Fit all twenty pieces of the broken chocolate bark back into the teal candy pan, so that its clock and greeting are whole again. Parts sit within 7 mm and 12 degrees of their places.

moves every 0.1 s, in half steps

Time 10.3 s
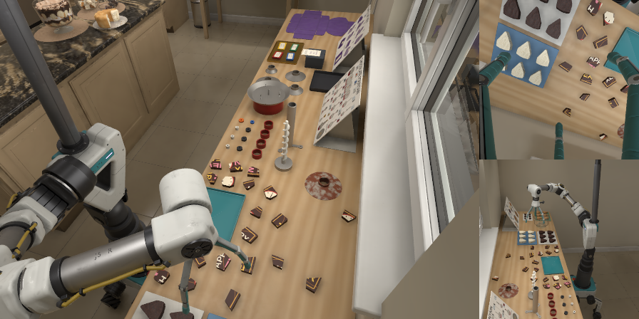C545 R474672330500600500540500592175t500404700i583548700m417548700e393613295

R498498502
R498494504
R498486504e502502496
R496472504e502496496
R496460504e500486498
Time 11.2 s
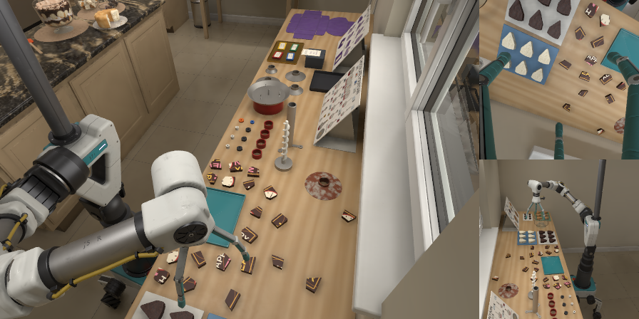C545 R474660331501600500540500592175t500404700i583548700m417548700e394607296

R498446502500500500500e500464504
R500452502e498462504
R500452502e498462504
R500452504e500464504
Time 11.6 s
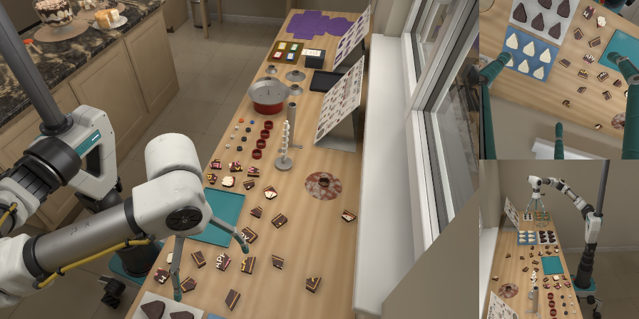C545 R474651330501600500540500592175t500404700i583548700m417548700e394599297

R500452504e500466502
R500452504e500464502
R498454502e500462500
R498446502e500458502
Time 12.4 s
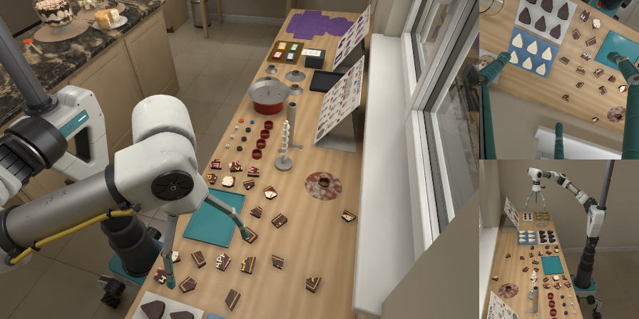C545 R474635331501600500540500592175t500404700i583548700m417548700e394585299

R500456502e502466498
R498450504500500500500e502462498
R498446504e502460498
R498446502e502458498
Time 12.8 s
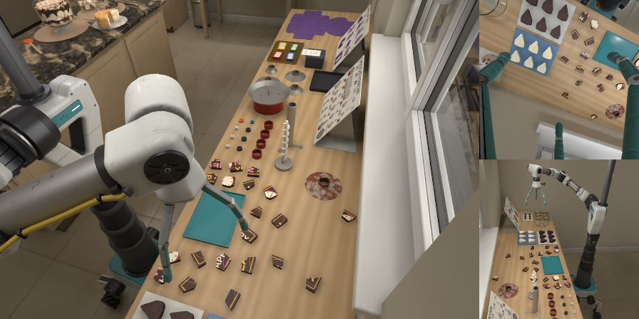C545 R474627330500600500540500592175t500404700i583548700m417548700e394578299

R500444502e502458500
R500450504e504462498
R498452504e504464498
R498456504e504468496
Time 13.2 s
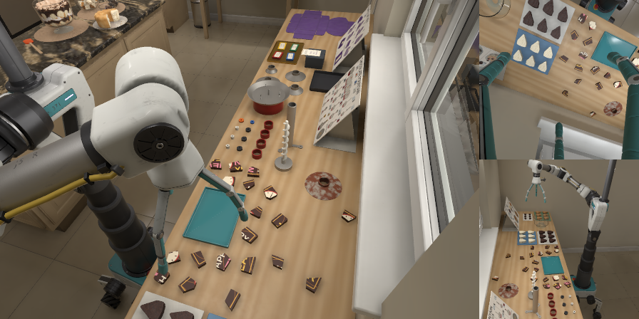C545 R474618330500600500540500592175t500404700i583548700m417548700e395571299

R498462504500500500500e504472494
R498474504e504484494
Re504498494
R498494502
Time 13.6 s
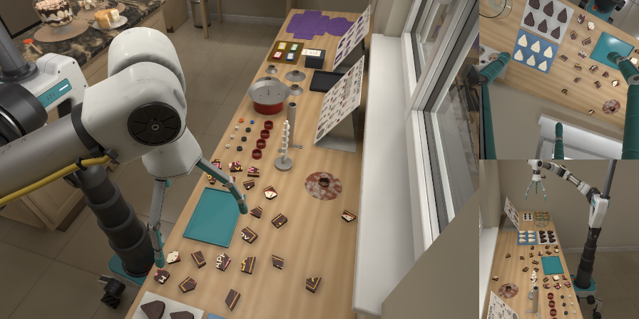C545 R474613331500600500540500592175t500404700i583548700m417548700e396567298

hold
hold
hold
hold
B501501502
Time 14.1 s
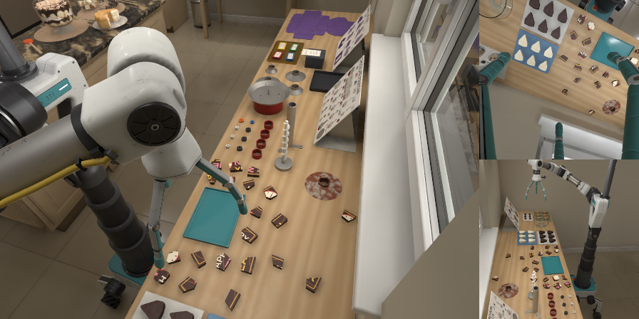C545 R474613330500600500540500592175t500404700i583548700m417548700e396567298

B503501505
B505502508
B506503511
B507504514
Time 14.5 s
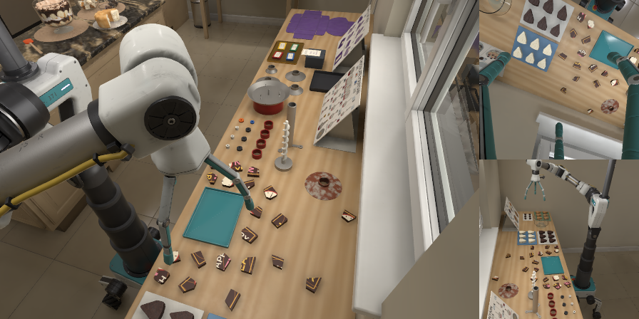C545 R478613333500600500538500592175t500404700i583548700m417548700e401567299

B508504515
B509505516
B509505516
B508504516
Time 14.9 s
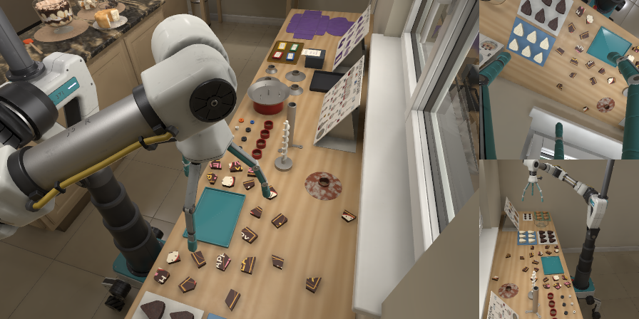C545 R486613339500600500534500594175t500404700i583548700m417548700e410567301

B508504515
R496496502 B507503513
B505503510
B503502507
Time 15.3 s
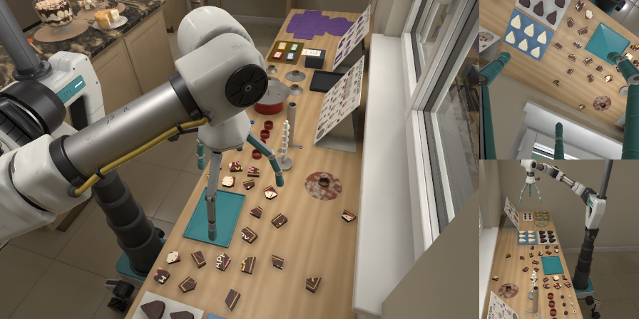C545 R493613344500600500530500595175t500404700i583548700m417548700e418567303

hold
hold
hold
hold
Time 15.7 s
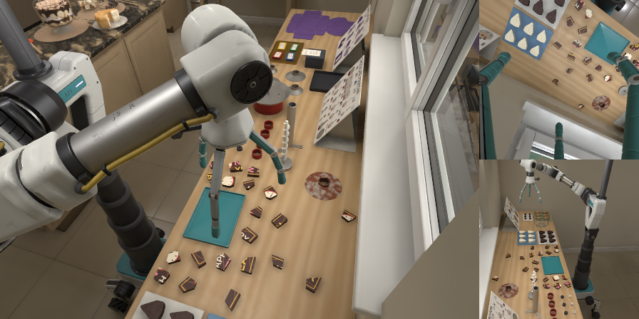C545 R494613344500600500530500596175t500404700i583548700m417548700e419567304

hold
hold
hold
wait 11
B500501500
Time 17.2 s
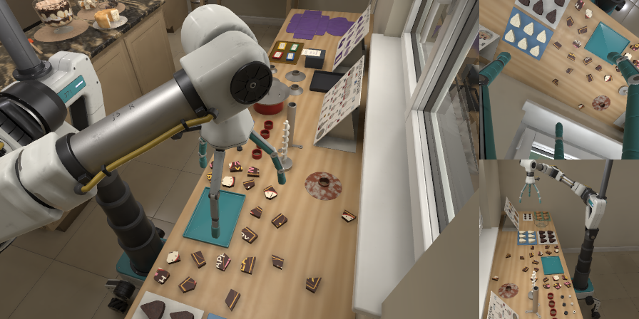C545 R494613344500600500530500595175t500404700i583548700m417548700e419567304

B500508500
B500520500
B499534500
B499546500
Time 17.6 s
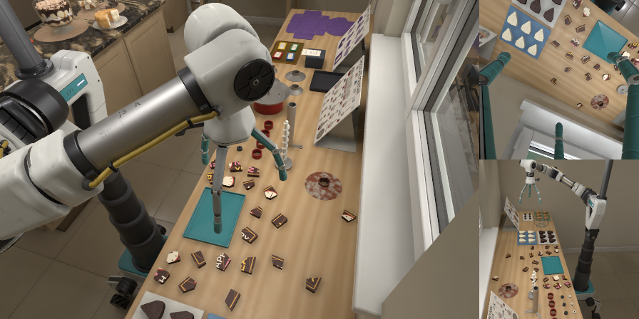C545 R495613349500600501530499595175t500404700i583548700m417548700e422567312

B499555500
B499561500
B498564500
B499564500
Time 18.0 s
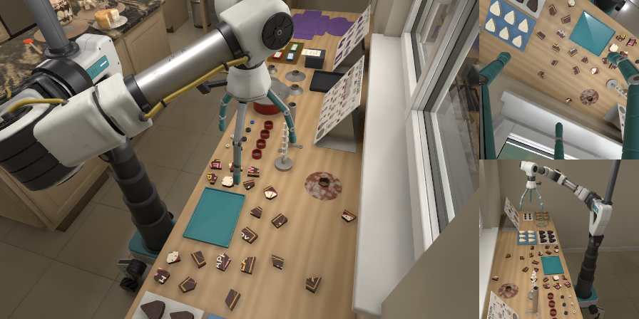C545 R503613377500600500530500596175t500404700i583548700m417548700e430567337

B499562500
B499558500
B499552501
B499544501
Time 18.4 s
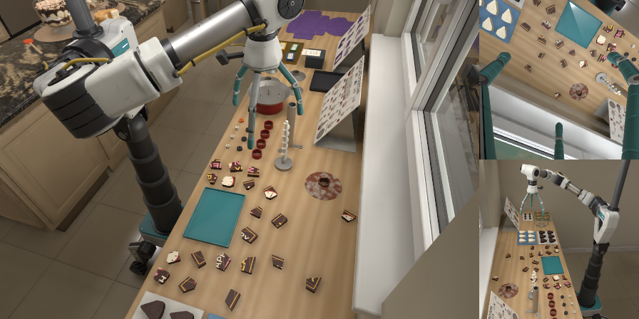C545 R510613401500600500530500596175t500404700i583548700m417548700e435567359

B499533500
B499521500
hold
hold
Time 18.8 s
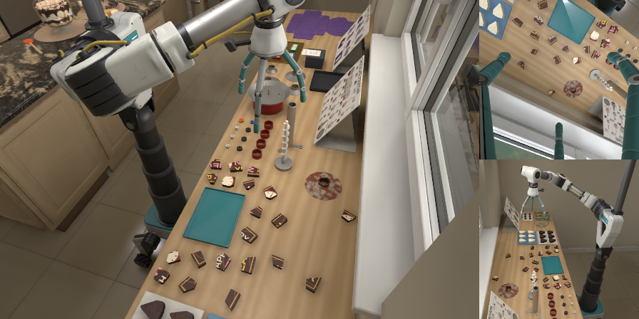C545 R513613412500600499529501596175t500404700i583548700m417548700e437568368

hold
hold
hold
hold
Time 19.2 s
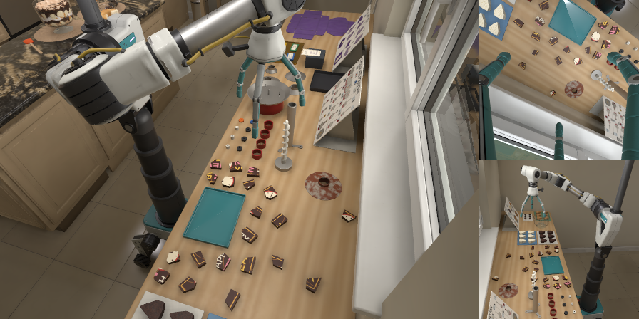C545 R512613408500600501530499596175t500404700i583548700m417548700e437568368

hold
hold
hold
hold
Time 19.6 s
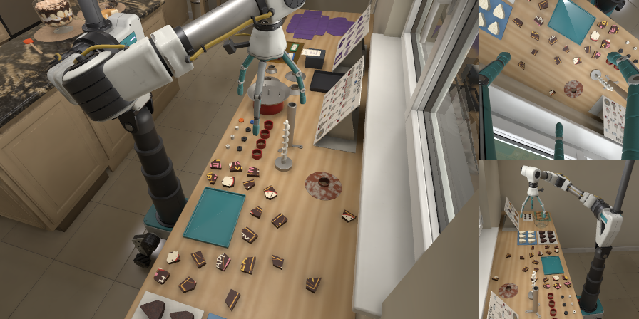C545 R513613410500600500530500596175t500404700i583548700m417548700e438567369

hold
R498500502
R498508504e502518498
R498518504e504534498
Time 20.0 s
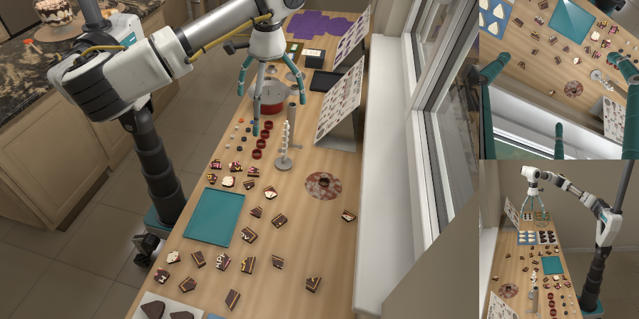C545 R512613410500600500530500596175t500404700i583548700m417548700e438568369

R498532504e506550496
R498542504e506556496
R498552504e504564494
R498560502e504570494
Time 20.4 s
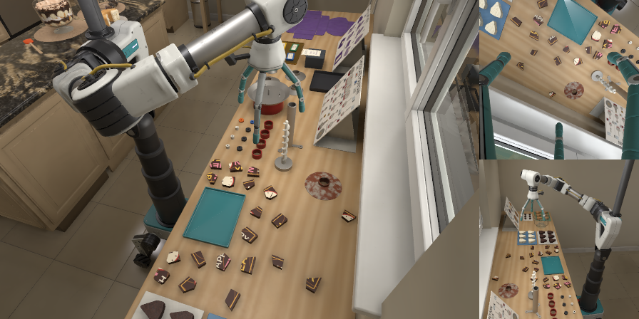C545 R512621410500600500530500596175t500404700i583548700m417548700e439577368

R498560502e504570494
R498558502e504568494
R498554504e506566496
R498552504e506566496
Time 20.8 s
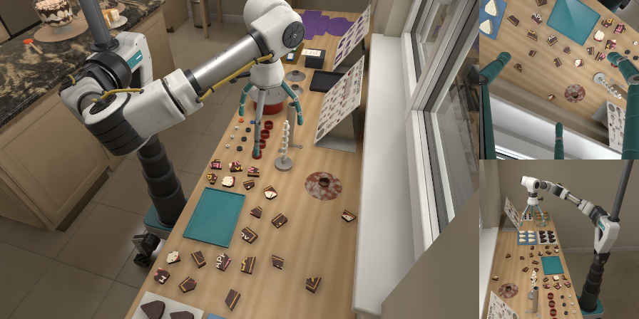C545 R512631410500600500529500596175t500404700i583548700m417548700e440588368

R500556504e506568494
R500554502e506564494
R500550502e506560494
R498546502e506556494
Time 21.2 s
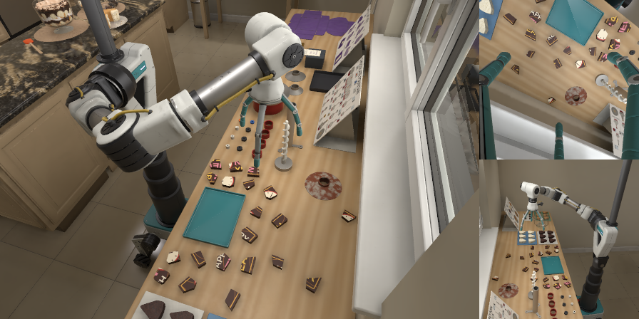C545 R513641410500600500530500596175t500404700i583548700m417548700e441599367

R498544504e506556494
R498548504500500502500e506558494
R498552504e508562494
R500552504e508566492
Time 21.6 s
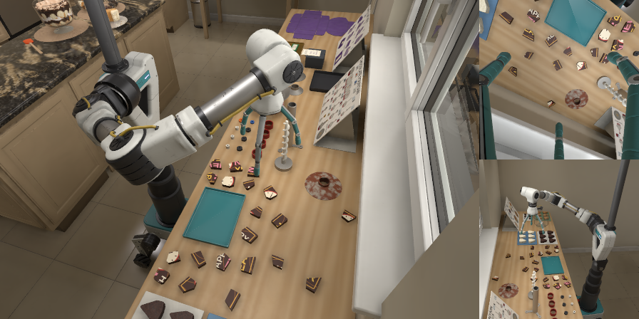C545 R513650410500600500530500596175t500404700i583548700m417548700e442609366

R498554502e509570489
R498550502e509566489
R498548502e507562490
R498548504e509562489
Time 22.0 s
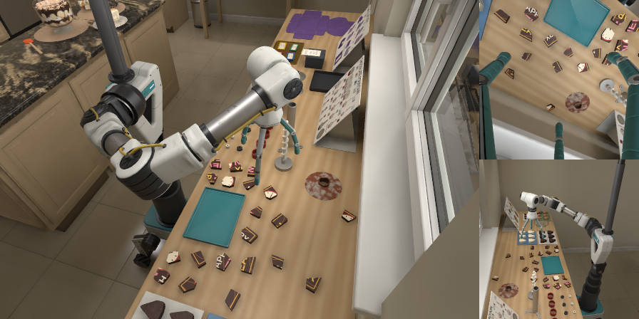C545 R513658410500600500530500596175t500404700i583548700m417548700e444620365

R498550504e509564489
R498550504e511568487
R498546504e513568487
R496536504e513562489
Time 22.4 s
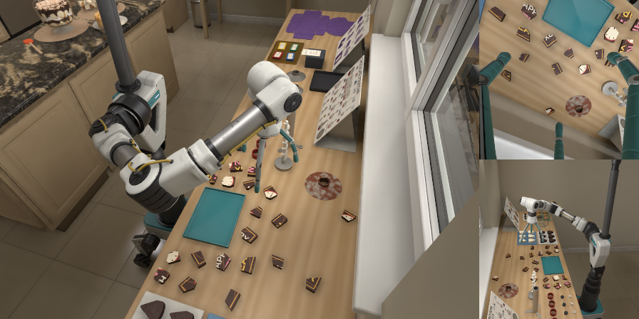C545 R513668410500600500530500596175t500404700i583548700m417548700e446631363

R496526502e512550491
R496512502500500498500e508534494
R496502504
hold
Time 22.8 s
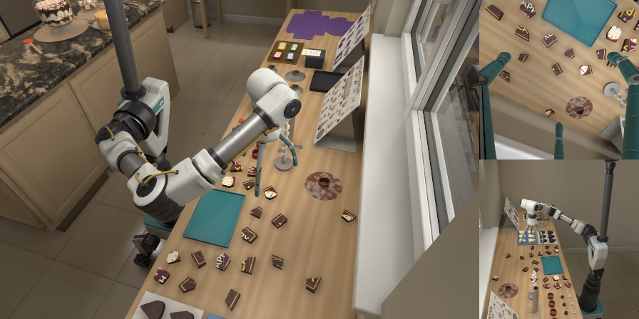C545 R513671410501600500530500596175t500404700i583548700m417548700e448637362

hold
R500502502
hold
hold
R502504504498500498500t500505500i495497500m505497500
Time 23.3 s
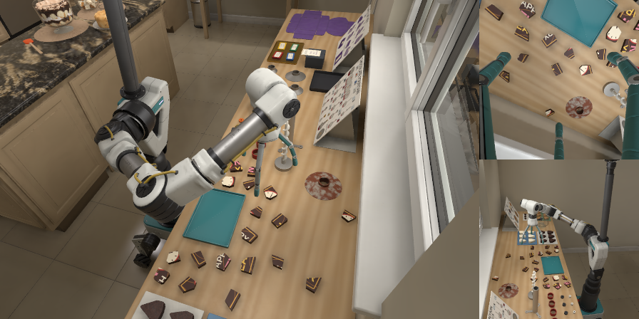C545 R512672410501600500530500596175t500404700i583548700m417548700e448637362

R510512503498502496500t500511500i491495500m509495500e492498494
R518524505495504490500t500512500i490494500m510494500e488494493
R526532504495506486500t500511500i490495500m509495500e483488491
R534538506495508482500t500511500i490495500m510495500e486488493
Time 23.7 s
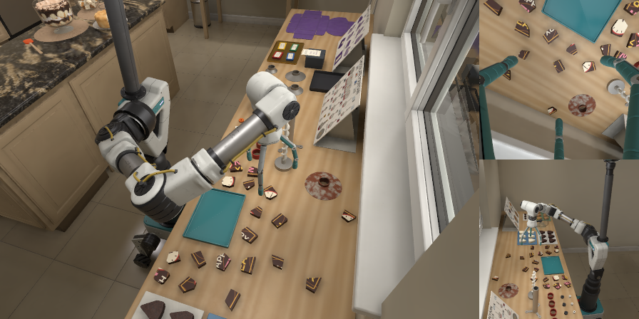C545 R516675410505600498531500595153t500417700i572541700m428541700e447636361

R542546506495510480500t500511500i491495500m510495500e490500493
R552554507495512478500t500511500i491494500m509495500e500512496
R559564509495512476500t500511500i491494500m509494500
R567568508495514476500t500511500i490494500m509494500
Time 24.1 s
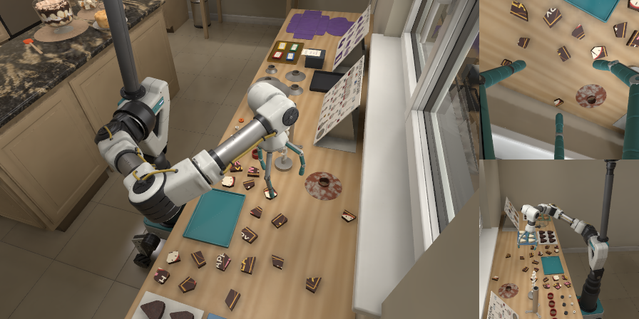C545 R524683410515599495537499593128t500430700i561535700m439536700e446636361

R569568508497514476500t500511500i490495500m510494500
R573566508499514478500t500511500i490495500m510494500
R573566508499514478500t500511500i490494500m510494500e522542507
R573566508499514480500t500512500i490494500m510494500e529544512
